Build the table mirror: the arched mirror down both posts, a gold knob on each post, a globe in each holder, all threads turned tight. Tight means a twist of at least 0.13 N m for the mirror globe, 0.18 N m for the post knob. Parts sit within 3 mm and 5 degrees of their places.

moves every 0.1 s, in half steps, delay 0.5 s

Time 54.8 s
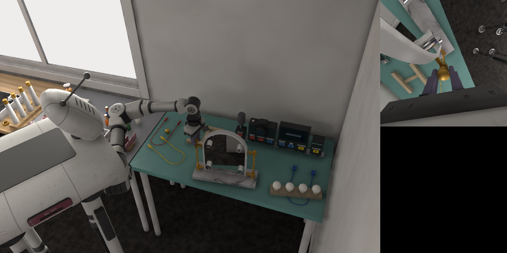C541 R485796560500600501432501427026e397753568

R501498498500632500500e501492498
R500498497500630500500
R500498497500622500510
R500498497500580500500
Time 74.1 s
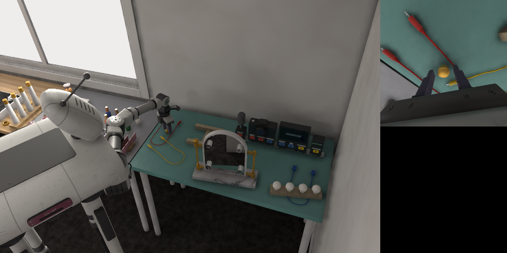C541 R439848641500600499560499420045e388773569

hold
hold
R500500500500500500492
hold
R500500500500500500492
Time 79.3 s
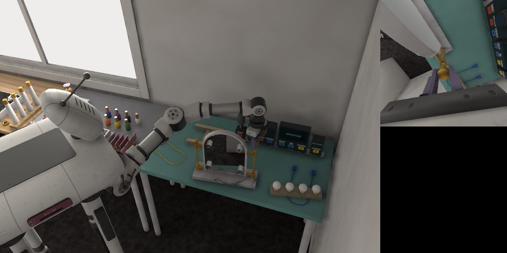C541 R556787541500600502558499581025e466739537

R497524500497500500500
R497532500
R500530500
R498522499
R500516500
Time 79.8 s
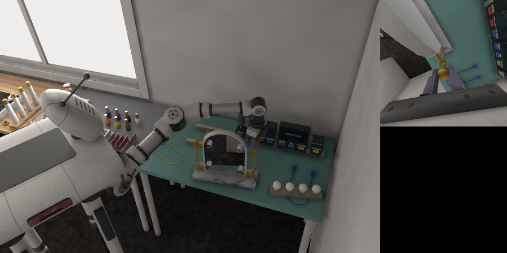C541 R556787541500600502558499582025e467739537

R500508500
R500506500500508500500
R500502500500548500500
R500502500500594500500
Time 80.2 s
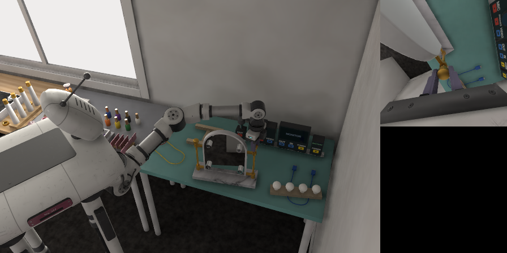C541 R556793541500600500558500582025e466741539

R500502500500620500500
R500502500500626500500
R500502500497624500500
R501502498499626502500
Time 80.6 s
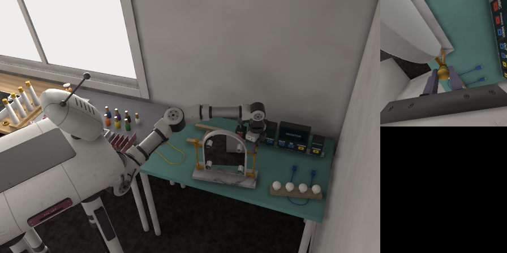C541 R556795541500600501561500579025e466742539

R501502498499626502500
R501502498500626500500
R501502498500626500500
R501502498499626502500
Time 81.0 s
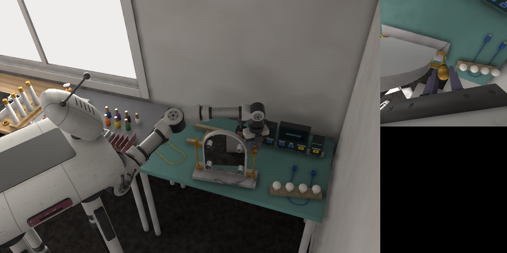C541 R555795541500600501600500501025e466744540

R501502498499626502500
R501502498499626502500
R501502498500626500500
R501502498500626500500
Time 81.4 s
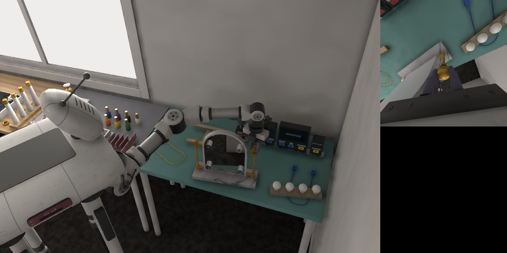C541 R555795541500600501566501425025e466746541

R502502497499626502500
R502502497499626502500
R501502496499626502500
R501502496497626500500
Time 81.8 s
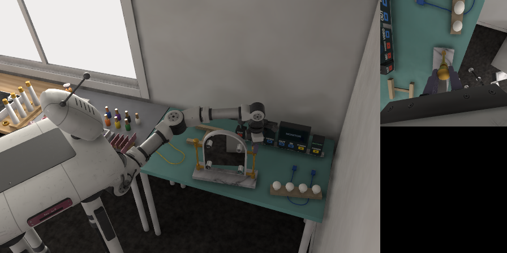C541 R555795541500600501496501400025e466748541

R501502496497626500500
R501502496499626502500
R501502496499626502500
R501502496499626502500
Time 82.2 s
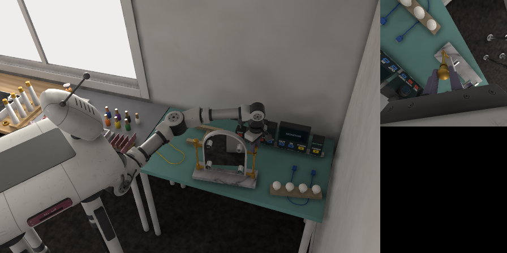C541 R555795541500600501416501446025e466750542

R500502497499626502500
R500502497499622502500
R500496497499598502500
R500492497499568502500
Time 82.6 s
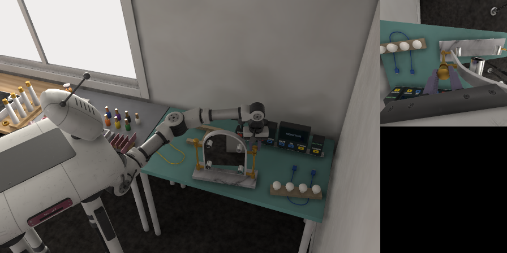C541 R555795541500600501402500518025e466751542

R500492497499536502500
hold
R500490497500502500500
hold
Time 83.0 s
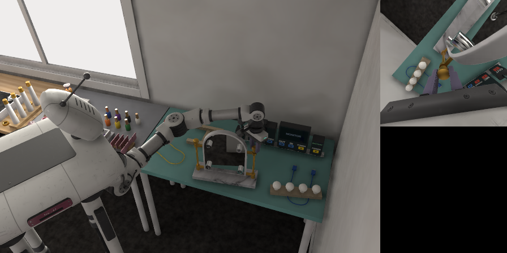C541 R555795541501600501448500585025e466752542

hold
R500492497500500500512
hold
hold
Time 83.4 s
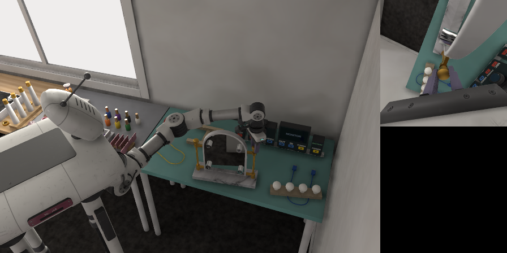C541 R555795541500600500468500595025e467752542

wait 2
R499500502
R499502502500472500500
R499502502500426500500
R500504500500388500500
R500504500500372500500
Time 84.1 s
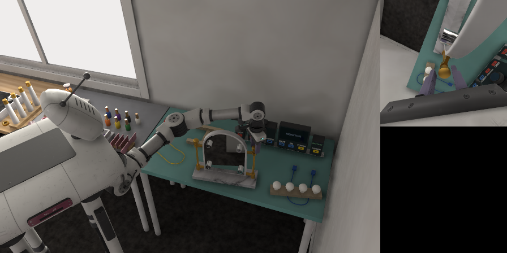C541 R556794541500600500469500595037e467751542

R500504500500370500500
R499502502500370500500
R500502503500370500500
R502502501500370500500
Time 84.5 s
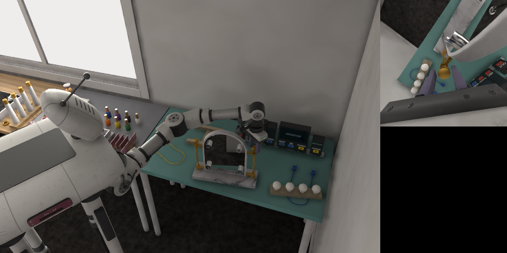C541 R555794541500600500432500574037e467751542

R500502500500370500500
R500502500500370500500
R500502500500370500500
R500500500500370500500
